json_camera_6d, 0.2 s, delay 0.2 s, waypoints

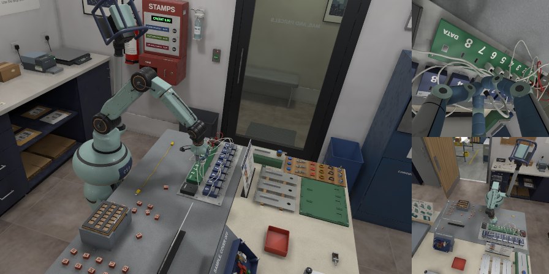R -30 118 1712, 5 61 79, 30 -76 57, 4, tips 0 -5 142, 13 3 144, -12 3 145. Base. Camera 2023, 8 -85 -53
{"arm": {"position": [-0.030, 0.118, 1.712], "rotation": [-0.952, -0.205, 0.225, 0.300, -0.762, 0.574], "gripper": 0.004, "thumb": [0.000, -0.005, 0.142], "index": [0.013, 0.003, 0.144], "middle": [-0.012, 0.003, 0.145]}, "base": [0.000, 0.000, 0.000]}

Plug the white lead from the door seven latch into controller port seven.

{"arm": {"position": [-0.030, 0.152, 1.758], "rotation": [-0.952, -0.209, 0.223, 0.294, -0.825, 0.483], "gripper": 0.012, "thumb": [0.000, 0.008, 0.134], "index": [-0.015, -0.008, 0.125], "middle": [0.016, -0.009, 0.125]}, "base": [0.000, -0.001, 0.000]}
